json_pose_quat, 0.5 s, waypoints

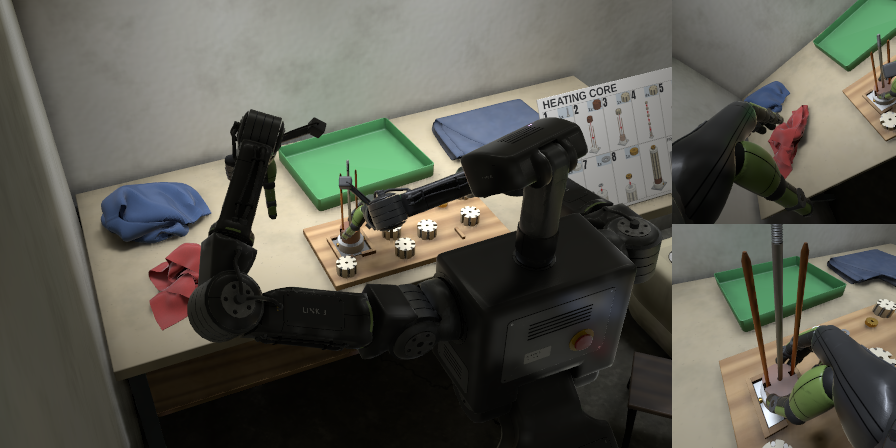R 519 127 76, 40 41 -82, 72 -69 1, 38, tips 15 20 124, 24 73 125, 5 74 125, -10 43 56, -22 42 51. L 378 354 327, 0 0 -100, -100 0 0, 96, tips 15 12 123, 21 -106 124, 4 -106 125, -13 -107 122, -28 -104 102. Base. Camera -787 631 1180, 74 -27 -62, -37 -93 -4
{"right": {"position": [0.519, 0.127, 0.076], "rotation": [0.116, -0.876, -0.375, -0.280], "gripper": 0.038, "thumb": [0.015, 0.020, 0.124], "index": [0.024, 0.073, 0.125], "middle": [0.005, 0.074, 0.125], "ring": [-0.010, 0.043, 0.056], "little": [-0.022, 0.042, 0.051]}, "left": {"position": [0.378, 0.354, 0.327], "rotation": [0.001, 0.708, -0.707, 0.001], "gripper": 0.096, "thumb": [0.015, 0.012, 0.123], "index": [0.021, -0.106, 0.124], "middle": [0.004, -0.106, 0.125], "ring": [-0.013, -0.107, 0.122], "little": [-0.028, -0.104, 0.102]}, "base": [0.000, 0.000, 0.000]}

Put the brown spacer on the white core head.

{"right": {"position": [0.519, 0.128, 0.076], "gripper": 0.052, "thumb": [0.015, 0.010, 0.124], "index": [0.024, 0.083, 0.126], "middle": [0.005, 0.084, 0.125], "ring": [-0.010, 0.042, 0.058], "little": [-0.021, 0.041, 0.053]}}
